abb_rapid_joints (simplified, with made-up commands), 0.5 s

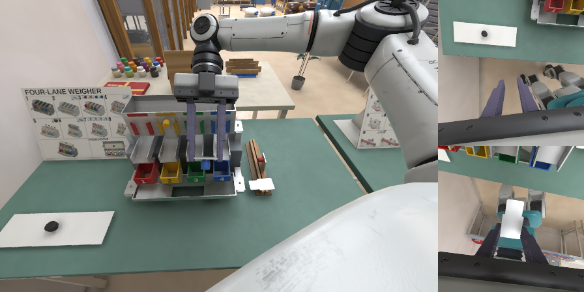R joints 107 36 -107 84 151 -99 70, 358 -117 1091, -66 35 -66, -42 -90 -6, 46. L joints 128 71 -101 126 114 -100 45, 331 284 1104, 4 -4 -100, -22 -98 3, 30. Torso joints 392. Base. Head -27 46. Camera 141 -36 1362, 61 -32 -72, -46 -89 0
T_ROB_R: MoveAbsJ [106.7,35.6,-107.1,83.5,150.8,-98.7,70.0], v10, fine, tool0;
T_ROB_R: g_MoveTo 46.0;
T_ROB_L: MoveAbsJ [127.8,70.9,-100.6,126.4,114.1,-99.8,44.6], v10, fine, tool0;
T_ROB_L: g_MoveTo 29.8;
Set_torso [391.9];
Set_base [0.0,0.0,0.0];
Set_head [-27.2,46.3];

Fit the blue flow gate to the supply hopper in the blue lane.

T_ROB_R: MoveAbsJ [82.1,32.4,-82.6,83.9,151.9,-78.1,95.9], v300, fine, tool0;
T_ROB_R: g_MoveTo 40.1;
T_ROB_L: MoveAbsJ [125.0,52.3,-93.1,122.9,117.7,-87.9,28.1], v300, fine, tool0;
